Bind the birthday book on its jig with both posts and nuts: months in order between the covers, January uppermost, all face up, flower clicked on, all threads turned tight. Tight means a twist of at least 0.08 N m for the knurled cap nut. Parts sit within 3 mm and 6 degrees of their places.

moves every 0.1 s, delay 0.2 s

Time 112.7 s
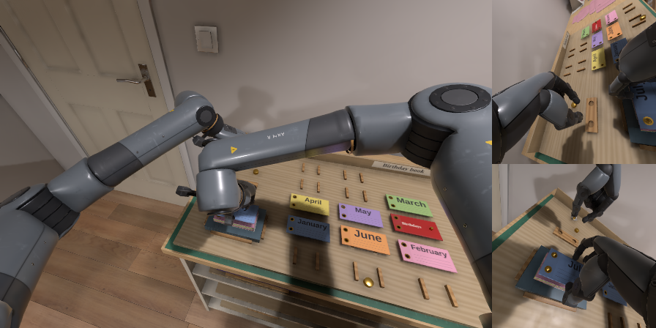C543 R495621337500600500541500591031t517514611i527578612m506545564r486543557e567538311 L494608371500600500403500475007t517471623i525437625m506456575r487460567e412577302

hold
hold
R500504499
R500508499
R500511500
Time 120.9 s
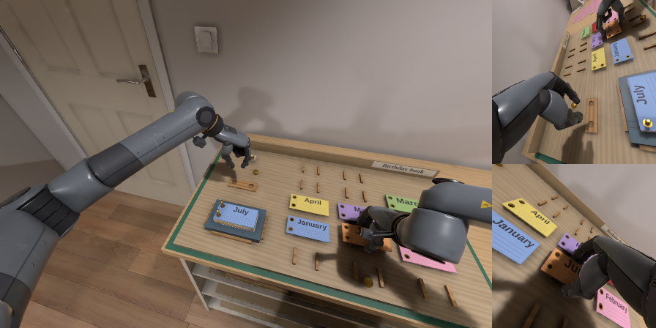C543 R582628322500600500526500597054t516512623i527582625m506582624r487540560e625531242 L494609371500600500403500475007t517471623i525437625m506456575r487460567e412577302

R464485506
R452493509t501511499r500501499e494494552
R446496510
R444496509
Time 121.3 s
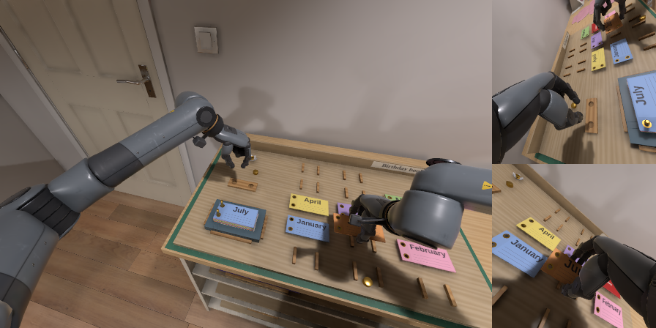C543 R573619323500600500526500597054t516512623i527582625m506582624r487541558e625530244 L494608371500600500403500475007t517471623i525437625m506456575r487460567e411577303

R444496508
R445496509
R444496509e459498557
R444496509499499501500e457498549
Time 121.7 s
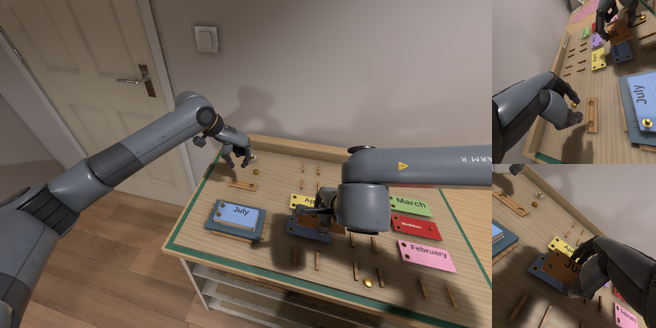C543 R547616328500600500526500596053t516512623i527582625m506582624r487542557e617527272 L494608371500600500403500475007t517471623i525437625m506456575r487460567e412577302

R443496509
R444497509
R444497509
R446497510
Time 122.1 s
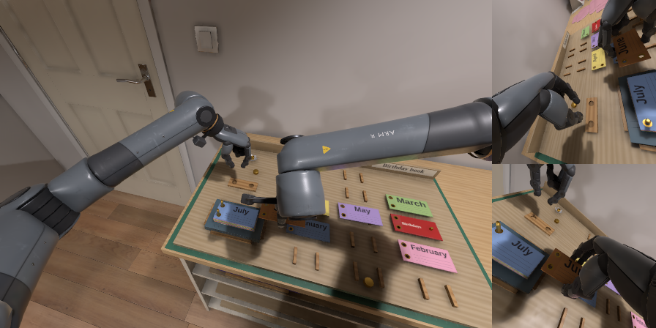C543 R522615332500600499526501597053t516512623i527582625m506582624r487542557e598527294 L494608371500600500403500475007t517471623i525437625m506456575r487460567e412577302

R449498510
R460501508
R473504506
R488507503
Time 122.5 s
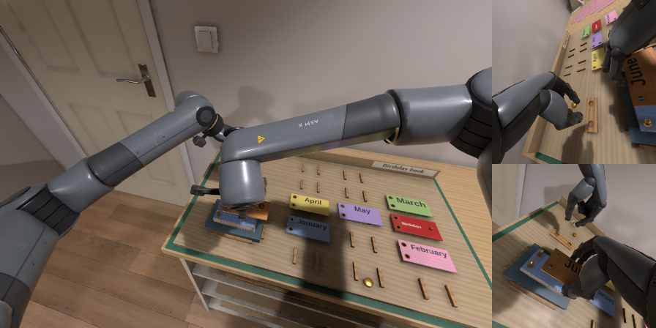C543 R502614336500600500526500597053t516512623i527582625m506582624r487542557e577530307 L494608371500600500403500475007t517471623i525437625m506456575r487460567e412577302

R497508501
R501506501
R501502500
hold
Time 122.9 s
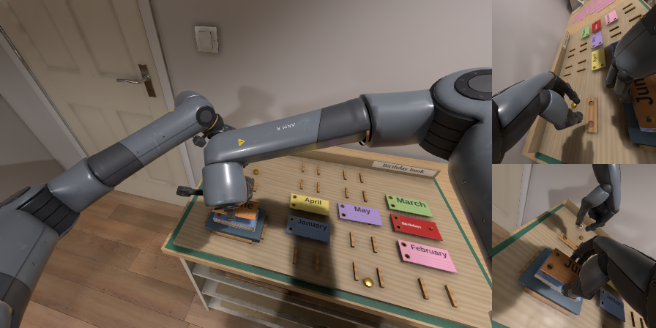C543 R494617338500600500526500597053t516512623i527582625m506582624r487542557e570533310 L494608371500600500403500475007t517471623i525437625m506456575r487460567e412577302

hold
R500501499500501500500
R499503499500502500500
R499505499t502510499r500501499
R500507500
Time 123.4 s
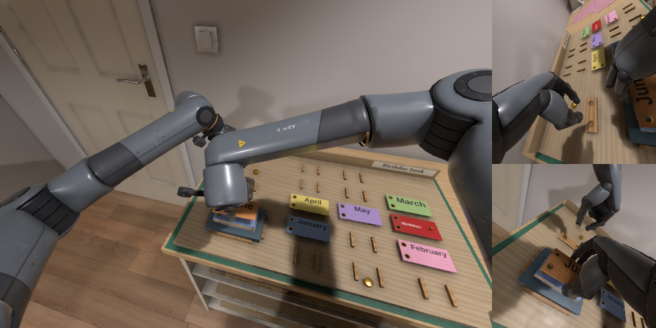C543 R494617338500600500526500596053t516512623i527582625m506582624r487542557e570533310 L494608371500600500403500475007t517471623i525437625m506456575r487460567e412577302

R500508500
R500507500
R500504500
hold
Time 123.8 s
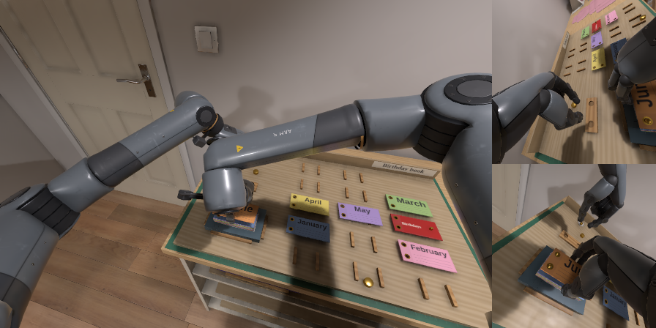C543 R494620338500600500527500596054t517512623i527582625m506582624r486543556e569535310 L494608371500600500403500475007t517471623i525437625m506456575r487460567e412577302

hold
hold
R500503499
R500507499
R500509500
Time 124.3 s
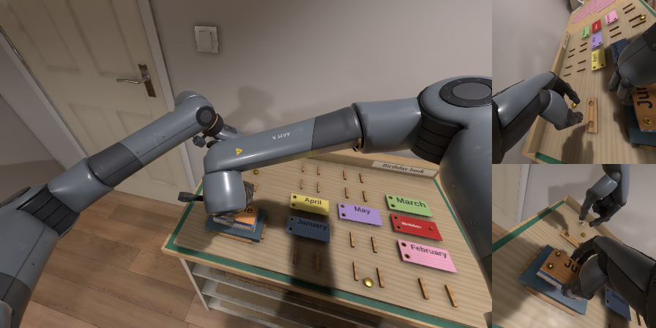C543 R494621338500600500527500596054t517512623i527582625m506582624r486543556e568535310 L494608371500600500403500475007t517471623i525437625m506456575r487460567e412577302

R500509500t500508500i500496500m500496500
Rt500503500i500499500m500499500
Rt500499500i500501500m500501500
R500502500t500499500i500501500m500501500
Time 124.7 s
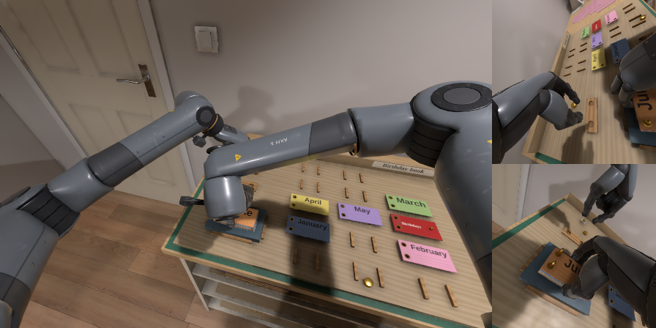C543 R494625338500600500527500596054t517512623i527582625m506582625r486543556e568537311 L494608371500600500403500475007t517471623i525437625m506456575r487460567e412577302

R500502500t500498500i500502500m500502500
Rt500497500i500502500m500502500
Rt500496500i500504500m500504500
Ri500503500m500503500r500499502
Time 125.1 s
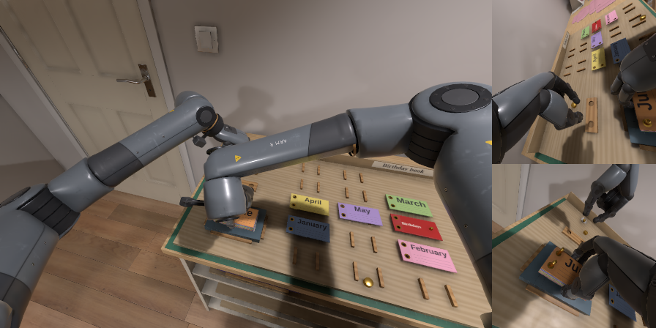C543 R494625338500600500527500596058t517510623i527584625m506584625r486543556e567538311 L494608371500600500403500475007t517471623i525437625m506456575r487460567e412577302

Rr500499505
Rr500497507
R501499500r500498507
R504494499r500499505
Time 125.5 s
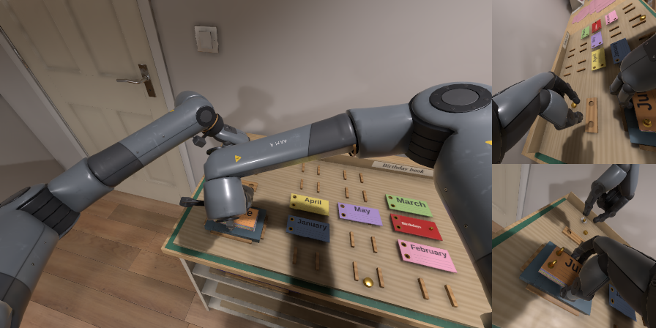C543 R494625338500600500527500596064t517506623i527587625m506587625r487542558e567538311 L494608371500600500403500475007t517471623i525437625m506456575r487460567e412577302

R509488498r500500503
R521487498r500500502
R534489499
R545494501
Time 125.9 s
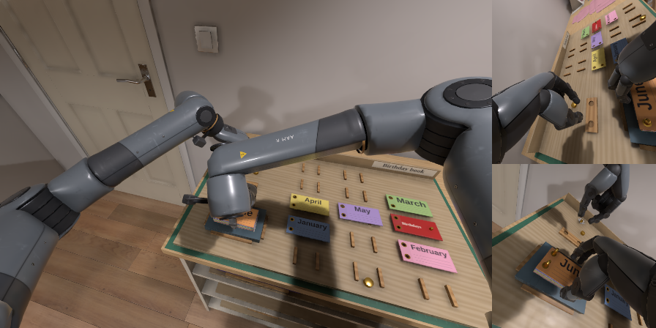C543 R497622337500600500527500596064t517506623i527587625m506587625r487540566e570536310 L494608371500600500403500475007t517471623i525437625m506456575r487460567e412577302

R552498502
R555500503500499499500
R555500503
R555500502
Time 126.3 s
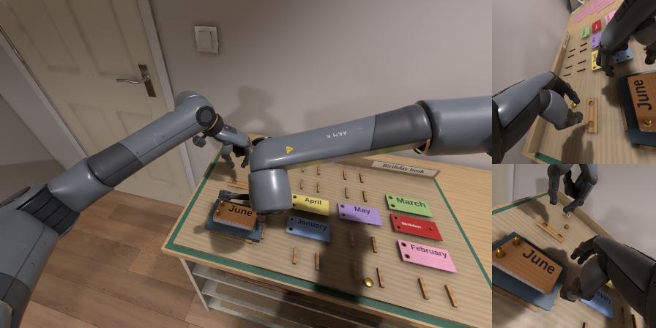C543 R514620337499600500527500596064t517506623i527587625m506587625r487540566e587531303 L494608371500600500403500475007t517471623i525437625m506456575r487460567e412577302

R555500502e539493462
R555501503500500500500e535494459
R554500503e533497456
R555500503e529500455
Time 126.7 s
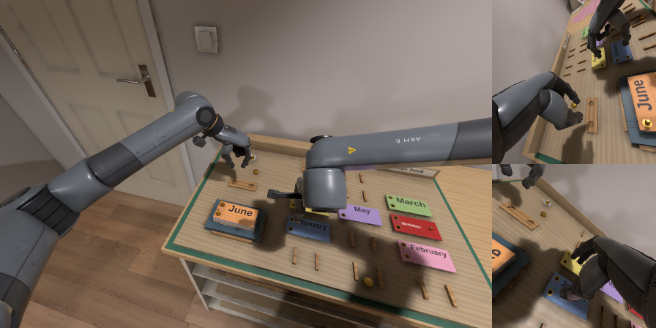C543 R542620339500600500526500596064t517506623i527587625m506587625r487540566e606529288 L494608371500600500403500475007t517471623i525437625m506456575r487460567e412577302

R555500503e524500455
R555500503e520501456
R553500503500499500500
R549503503
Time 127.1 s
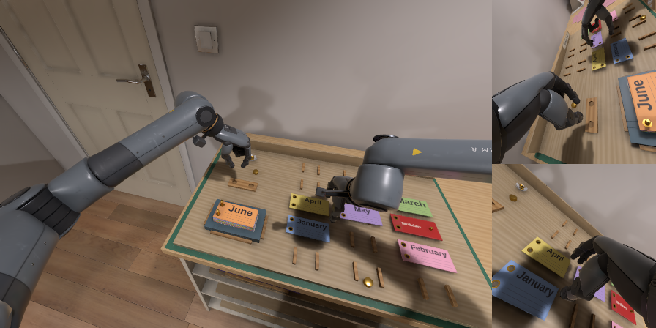C543 R566620340500600500526500597064t517506623i527587625m506587625r487540566e619528268 L494608371500600500403500475007t517471623i525437625m506456575r487460567e412577302

R542507502
R526511501
R511512501
R503509501
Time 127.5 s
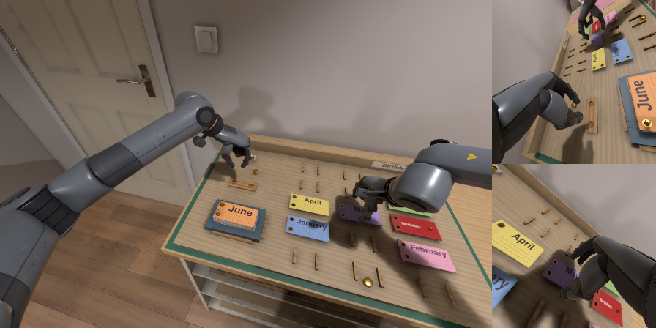C543 R584622341500600500525500597064t517506623i527587625m506587625r487540566e624530254 L494608371500600500403500475007t517471623i525437625m506456575r487460567e411577302

hold
hold
hold
hold
R500507502500499500500
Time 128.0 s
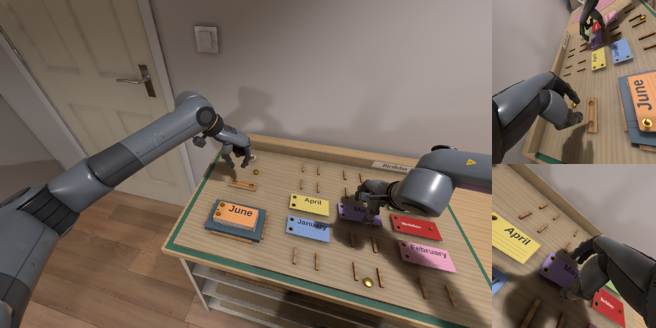C543 R587625341500600500525500597064t517506623i527587625m506587625r487540566e624530254 L494608371500600500403500475007t517471623i525437625m506456575r487460567e412577302

R500514503500497500500
R501517503
R500514502
R500509500
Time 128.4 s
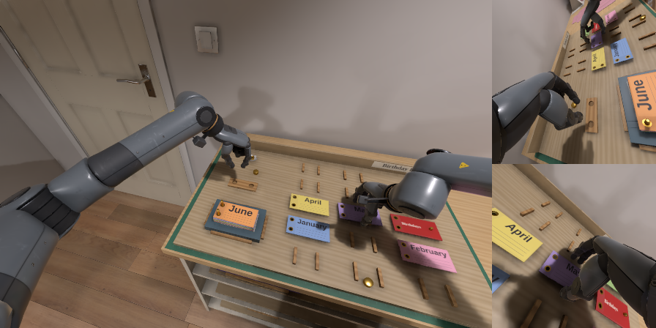C543 R587629341500600500523500597064t517506623i527587625m506587625r487540566e624531256 L494608371500600500403500475007t517471623i525437625m506456575r487460567e412577302

hold
R500500499
Rt500503500i500499500m500497500
Rt500509500i499493500m500491500
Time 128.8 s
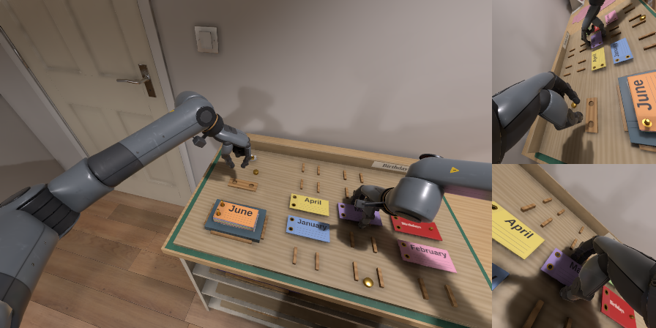C543 R587632342500600500523500597064t517506623i527587625m506587624r487540566e623532258 L494608371500600500403500475007t517471623i525437625m506456575r487460567e412577302

Rt500512500i499490500m500488500
Rt500505500i499490500
Rt500502500i500501500m500500499
Rt500507499i500501499m500499499r500500499
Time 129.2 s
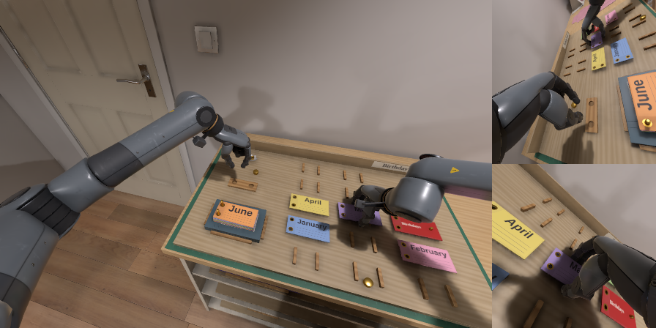C543 R587632342500600500523500597054t517511624i527582625m506582625r487540566e623532258 L494608371500600500403500475007t517471623i525437625m506456575r487460567e412577302

Rt501513499i500500499m500498499r500500497
hold
Rt501511499i500494500m500493499r500500497
Rr500500497
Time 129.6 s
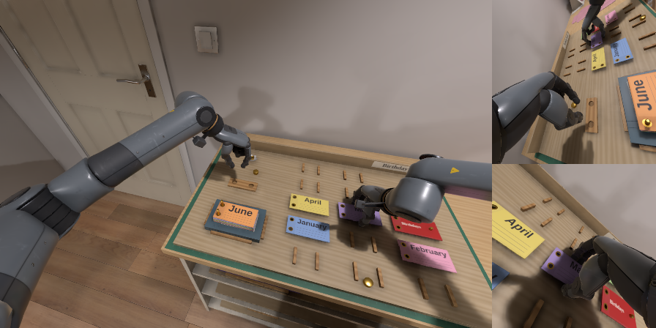C543 R587632342500600500523500597054t517512623i527583624m506583624r487540565e623532258 L494608371500600500403500475007t517471623i525437625m506456575r487460567e412577302

R500499500r500500497
R500493500r500500497
R500485500
R499476500r500501497
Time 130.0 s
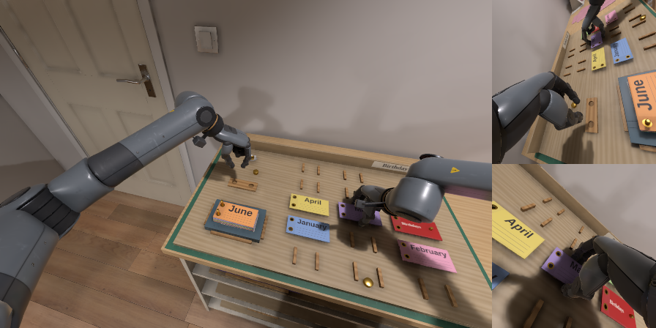C543 R587632341500600500523500597053t517512623i527582625m506582624r487540561e623532258 L494608371500600500403500475007t517471623i525437625m506456575r487460567e412577302

R496470499
R485473498
R472482497r500501498
R459490497e493493521
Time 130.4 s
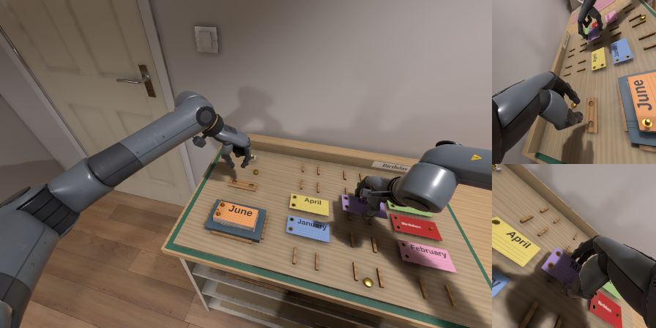C543 R586621342500600500523500597053t517512623i527582625m506582624r487541558e624530253 L494608371500600500403500475007t517471623i525437625m506456575r487460567e412577302

R450495496
R447497496500501499500
R446498495
R446497494500501500500
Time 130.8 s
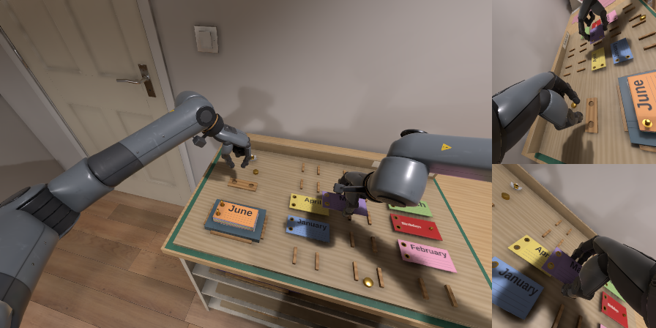C543 R567617340500600500523500597053t517512623i527582625m506582624r487542556e621527260 L494608371500600500403500475007t517471623i525437625m506456575r487460567e412577302

R446497494e472496544
R447497495e466497544
R447497495500501500500e464498542
R446497495e461501539
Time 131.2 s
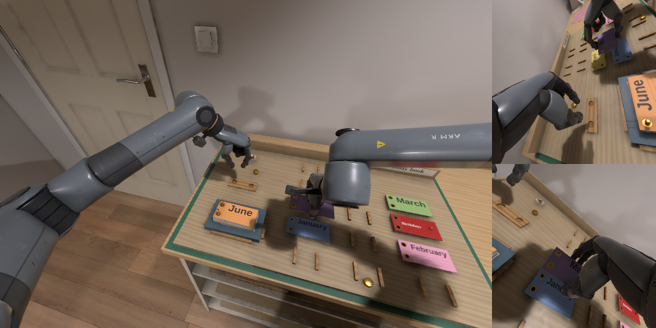C543 R544616338500600500525500597053t517512623i527582625m506582624r487542556e612526279 L494608371500600500403500475007t517471623i525437625m506456575r487460567e411577302

R446497495e459502535
R447497496e456503531
R447497496500501501500
R448498500
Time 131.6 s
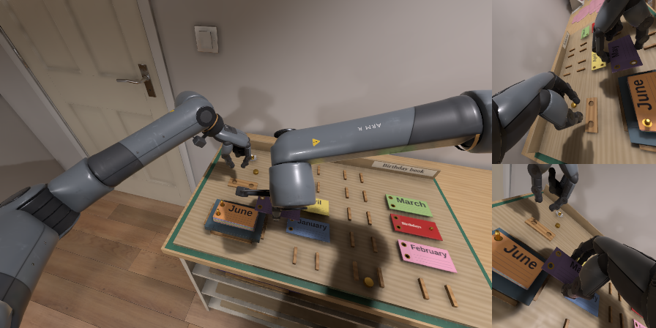C543 R520614336500600500526500597053t517512623i527582625m506582624r487542556e595526297 L494608371500600500403500475007t517471623i525437625m506456575r487460567e412577302

R452499503
R464502505
R478505505
R490507503
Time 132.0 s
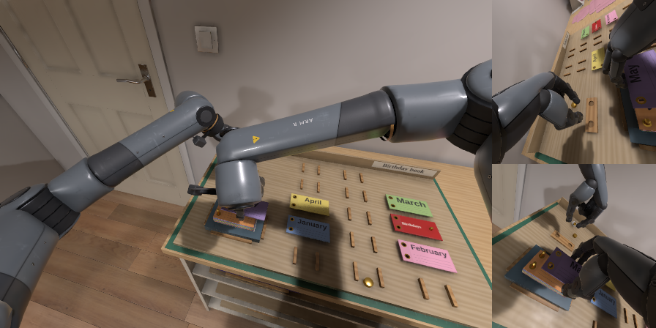C543 R499614337500600500527500596053t517512623i527582625m506582624r487542556e575529307 L494608371500600500403500475007t517471623i525437625m506456575r487460567e412577302

R497508500
hold
R500502500
hold
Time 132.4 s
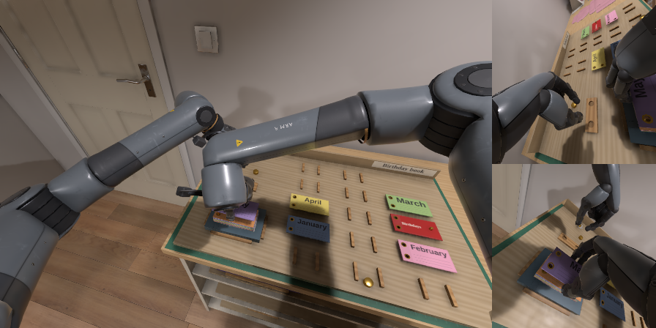C543 R494617338500600500526500596053t517512623i527582625m506582624r487542556e569531309 L494608371500600500403500475007t517471623i525437625m506456575r487460567e412577302

hold
R501502499
R501504499499500500500
R500506499
R500507499
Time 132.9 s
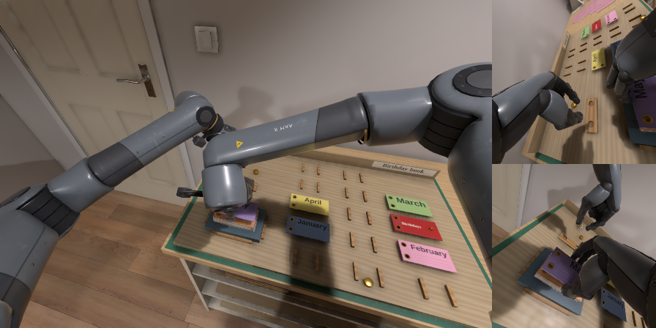C543 R494618338500600501526500596053t517512623i527582625m506582624r487542556e569532309 L494608371500600500403500475007t517471623i525437625m506456575r487460567e412577302

R500508500
R500508500
hold
hold
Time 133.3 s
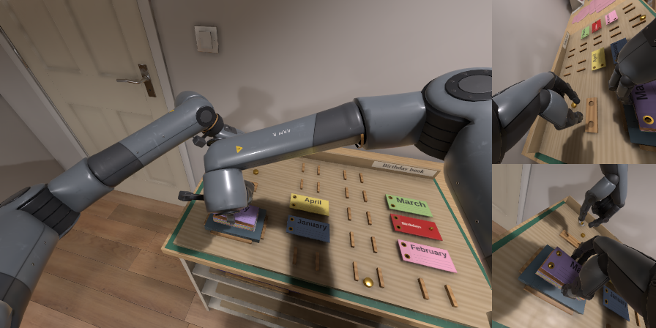C543 R494621338500600500526500596053t517512623i527582625m506582624r487542556e568533310 L494608371500600500403500475007t517471623i525437625m506456575r487460567e412577302

hold
R500505500
R500509500t500508500i500497500m500495500r500501500
R500507500t500503500i500499500m500498500
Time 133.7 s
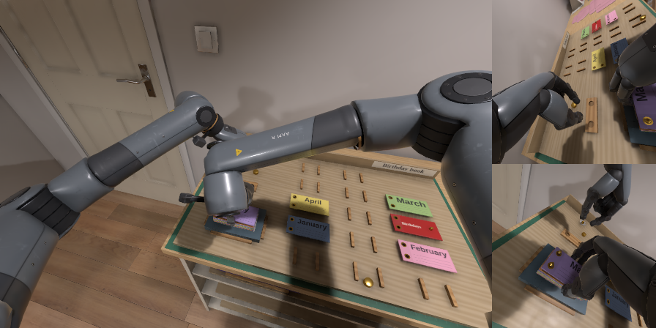C543 R494622338500600500526500596053t517512623i527582625m506582624r487542556e568534310 L494608371500600500403500475007t517471623i525437625m506456575r487460567e412577302

R500503500t500499500i500501500m500501500r500499500
Rt500499500i500502500m500502500r500499500
Rt500498500i500502500m500502500
Rt500498500i500502500m500503500
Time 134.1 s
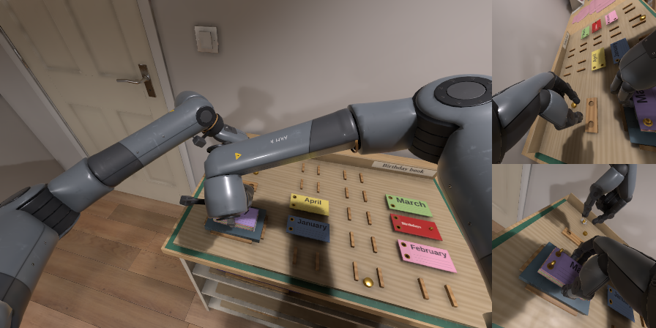C543 R494624338500600500526500596055t517511623i527583625m506582625r486542556e567535311 L494608371500600500403500475007t517471623i525437625m506456575r487460567e412577302

Rt500496500i500503500m500504500
Rm500502500r500500501
Rm500501500r500499505
Rr500500507
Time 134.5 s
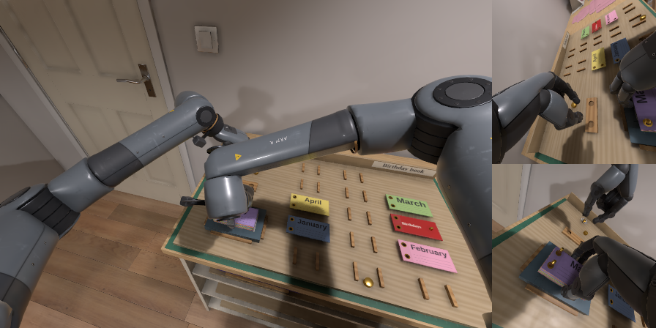C543 R494625338500600500526500596059t517509623i527585625m506585624r487542556e567535310 L494608371500600500403500475007t517471623i525437625m506456575r487460567e412577302

R501498500r500500507
R504493499r500499505
R509488498r500499504
R521488501
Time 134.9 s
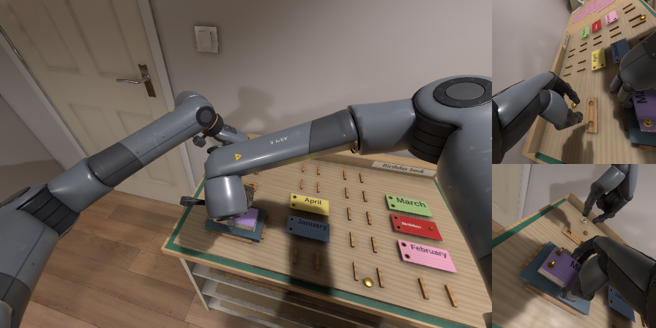C543 R495624338500600500526500596064t517506623i527587625m506587624r487541563e567535310 L494608371500600500403500475007t517471623i525437625m506456575r487460567e412577302

R534490505
R546495509
R553499513
R555501514500499499500
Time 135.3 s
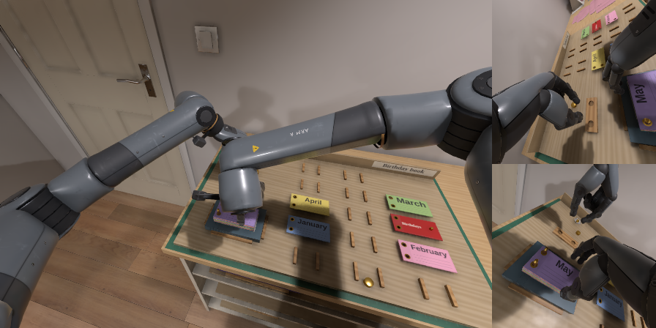C543 R503620338500600500526500596064t517506623i527587625m506587624r487540567e577531307 L494608371500600500403500475007t517471623i525437625m506456575r487460567e412577302

R555501514
R554501514e538495471
R553501514e534496470
R550503513501500500500e528499472
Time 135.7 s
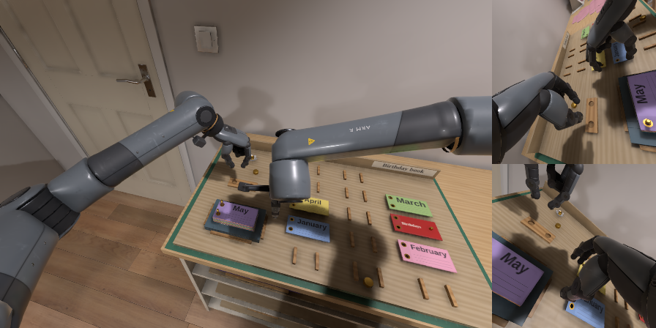C543 R527620344500600500525500597064t517506623i527587625m506587624r487540567e596529297 L494608371500600500403500475007t517471623i525437625m506456575r487460567e412577302

R543507511e523501476
R527511507
R512513503
R503509501
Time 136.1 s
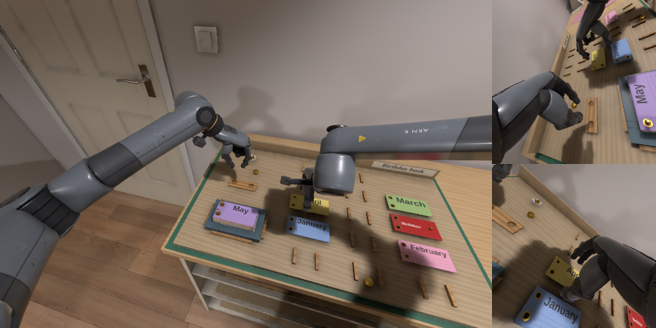C543 R548621349500600500525500597064t517506623i527587625m506587624r487540567e608528285 L494608371500600500403500475007t517471623i525437625m506456575r487460567e411577302

hold
hold
hold
R500507501
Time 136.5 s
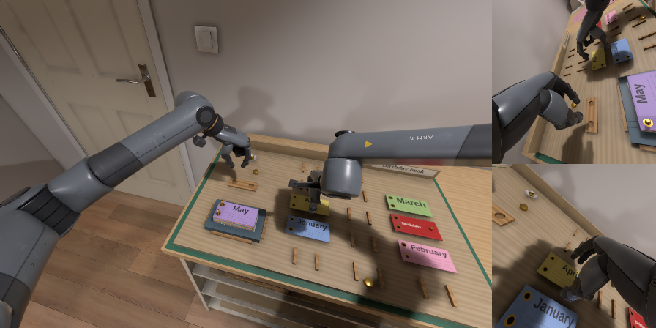C543 R552625350500600500525500597064t517506623i527587625m506587624r487540567e610530284 L494608371500600500403500475007t517471623i525437625m506456575r487460567e412577302

R499514503
R499517503
R499515501
R501509500
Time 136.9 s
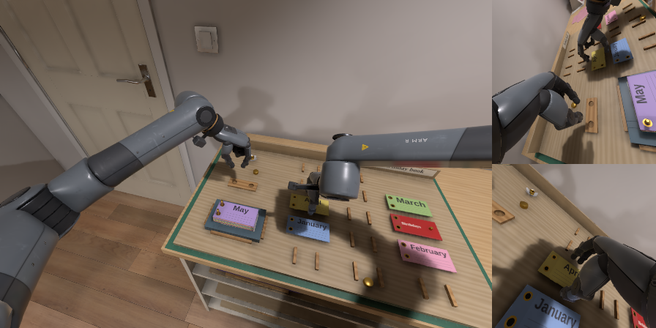C543 R552628351500600500525500597064t517506623i527587625m506587624r487540567e609531286 L494608371500600500403500475007t517471623i525437625m506456575r487460567e412577302

hold
R500500499
Rt500504500i500497500m500497500
Rt500509500i499492500m500491500
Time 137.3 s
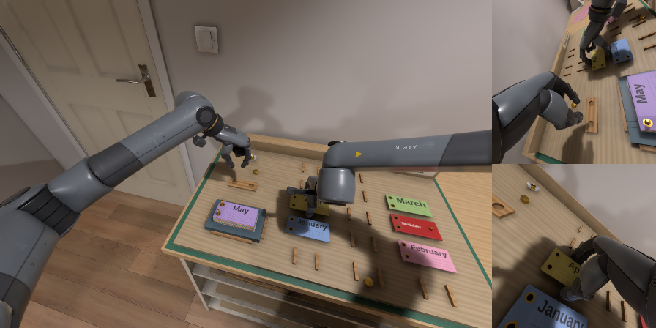C543 R552632351500600500525500597064t517506623i527587625m506586624r487540567e608533288 L494608371500600500403500475007t517471623i525437625m506456575r487460567e412577302

Rt500502500i500496500m500495500
Rt500505500i500498500m500498500r500500499
Rt501509500i500498500m500498500r500500497
Rt501512500i500496500m500497500
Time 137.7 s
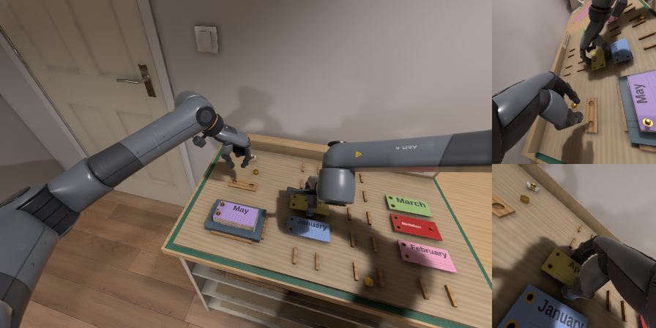C543 R552632351500600500525500597055t517510623i527582625m506582625r487540567e608533288 L494608371500600500403500475007t517471623i525437625m506456575r487460567e412577302

Rr500500497
Rt500510499i500494500m500494499r500500497
R500499500r500500497
R500493500r500500497
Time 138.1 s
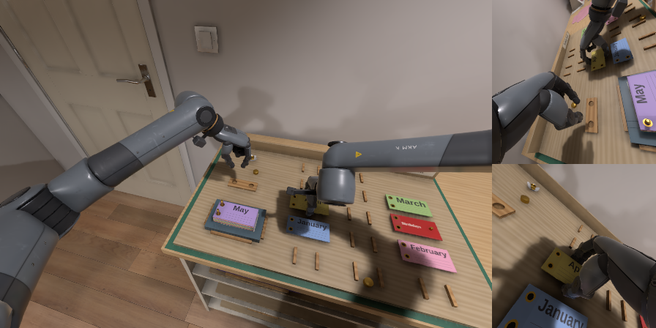C543 R552632351500600500525500597054t517512624i527583625m506583625r487540564e608533288 L494608371500600500403500475007t517471623i525437625m506456575r487460567e412577302

R500485500t501510499r500500497
R500475500
R497468499r500501497
R486472495
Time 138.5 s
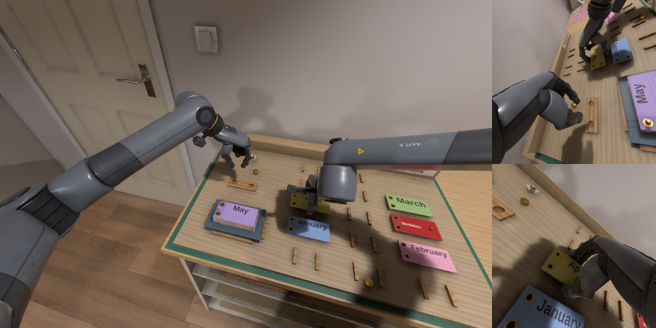C543 R551630351500600500525500597054t516512624i527582625m506582624r487540560e608532286 L494608371500600500403500475007t517471623i525437625m506456575r487460567e412577302

R474480490e490489507
R461488486r500501499e479493519
R452493483499501500500e472496526
R448496482
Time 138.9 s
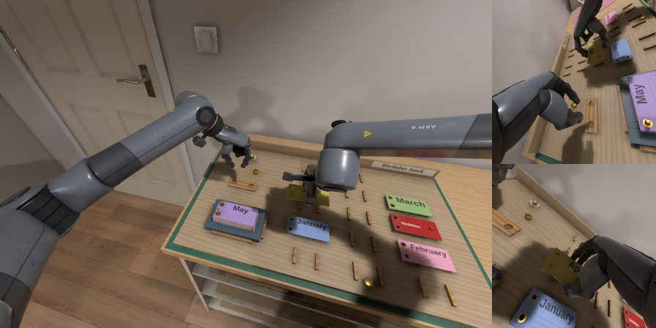C543 R547618350500600500525500597054t516512624i527582625m506582624r487541557e607527285 L494608371500600500403500475007t517471623i525437625m506456575r487460567e411577302

R447496481
R448496481
R448496483
R448497489
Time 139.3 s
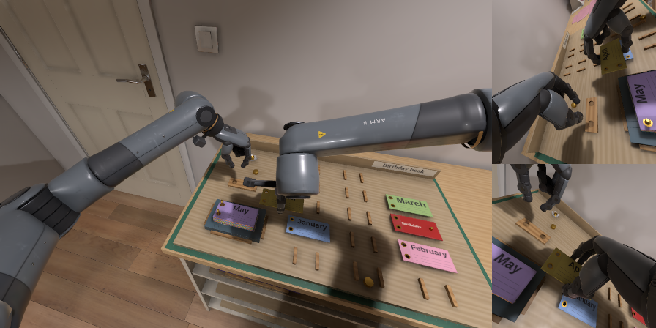C543 R524615341500600500526500596054t516512624i527582625m506582624r487542557e594526297 L494608371500600500403500475007t517471623i525437625m506456575r487460567e412577302

R451498496
R462501501
R475504504
R489507503
